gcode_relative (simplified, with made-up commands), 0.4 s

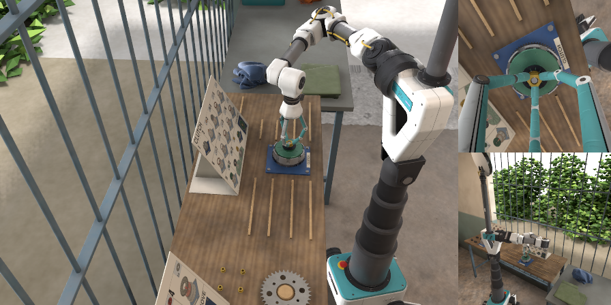R 294 -301 100, 0 1 -100, -30 96 1, 18, tips 0 -16 198, 14 8 198, -12 8 198. Base. Camera 683 931 1257, -9 -72 -68, -98 17 -5

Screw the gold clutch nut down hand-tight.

G91 G1 X-0.1 Y-0.3 Z-0.1 A-0.1 B0.2 C-34.3 S3.2
M100 (thumb) 0.0 -3.6 1.6
M100 (index) 3.9 2.8 2.5
M100 (middle) -4.6 2.4 2.5
